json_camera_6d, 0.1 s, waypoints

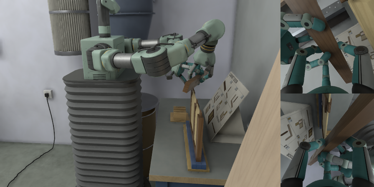R 269 -70 1067, -7 76 64, -83 -40 38, 45, tips 0 -15 147, 33 19 147, -33 19 147. L 282 -84 1095, 82 41 -39, -26 88 39, 34, tips 0 37 146, 13 -14 143, -13 -14 143. Base. Camera 600, -2 -95 -31
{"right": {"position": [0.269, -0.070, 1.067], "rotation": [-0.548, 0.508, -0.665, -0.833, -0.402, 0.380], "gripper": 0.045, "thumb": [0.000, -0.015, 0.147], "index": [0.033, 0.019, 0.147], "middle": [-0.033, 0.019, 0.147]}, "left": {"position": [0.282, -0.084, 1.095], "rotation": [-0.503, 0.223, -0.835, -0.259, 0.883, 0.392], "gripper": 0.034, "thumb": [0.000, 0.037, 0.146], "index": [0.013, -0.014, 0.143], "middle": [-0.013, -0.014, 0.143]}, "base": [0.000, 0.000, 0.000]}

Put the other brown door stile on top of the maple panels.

{"right": {"position": [0.269, -0.070, 1.066], "rotation": [-0.544, 0.504, -0.671, -0.835, -0.405, 0.372], "gripper": 0.028, "thumb": [0.000, 0.008, 0.138], "index": [0.033, 0.018, 0.147], "middle": [-0.029, 0.017, 0.146]}, "left": {"position": [0.281, -0.084, 1.095], "rotation": [-0.496, 0.221, -0.840, -0.265, 0.882, 0.389], "gripper": 0.020, "thumb": [0.000, -0.002, 0.127], "index": [0.014, 0.012, 0.135], "middle": [-0.012, 0.013, 0.135]}, "base": [0.000, 0.000, 0.000]}
